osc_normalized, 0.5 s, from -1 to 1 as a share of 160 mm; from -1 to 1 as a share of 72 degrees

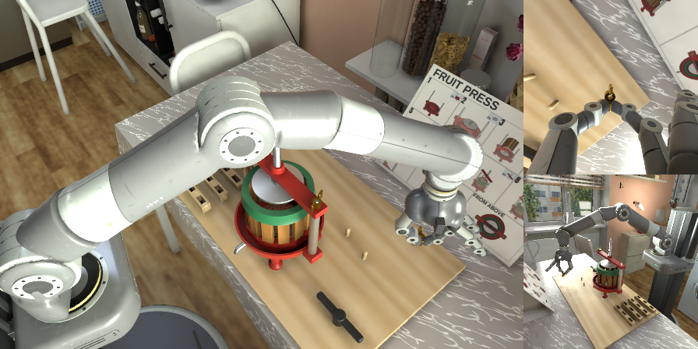R 766 -160 82, 6 -3 -100, 84 -54 7, 0, tips 0 -14 175, 30 113 166, 0 8 178, -30 114 165. Camera 265 -472 899, 24 60 -76, 90 -42 -5

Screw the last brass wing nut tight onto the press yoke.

[-0.189, 0.638, 0.506, 0.003, 0.000, 0.597, 1.00, 0.000, 0.000, 0.000, 0.000, -0.017, 0.010, 0.000, 0.000, 0.000, 0.000, -0.077, 0.048]
